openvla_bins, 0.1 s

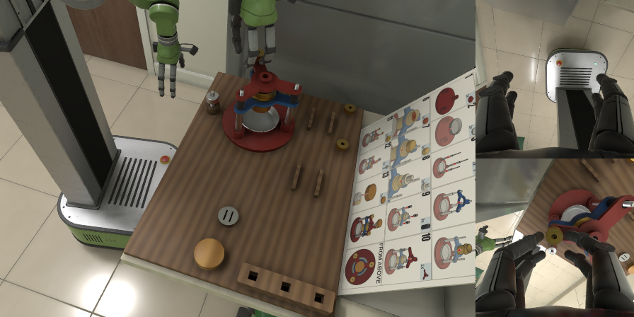R 28 -228 771, -6 58 81, 36 77 -52, 32, tips 18 -24 146, 18 24 147, -18 24 147, -18 -24 147. L -220 -271 1200, -6 58 81, -11 80 -58, 126, tips 18 74 147, 18 -74 147, -18 -74 147, -18 74 147. Base. Camera 1526, 6 -58 -81

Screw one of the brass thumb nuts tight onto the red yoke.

128 128 128 128 128 129 46 128 129 128 128 127 128 128 127 128 128 129 128 128 128 128 128 128 128 255 128 128 128 128 128 128 128 128 128 128 128 128 128 128 128
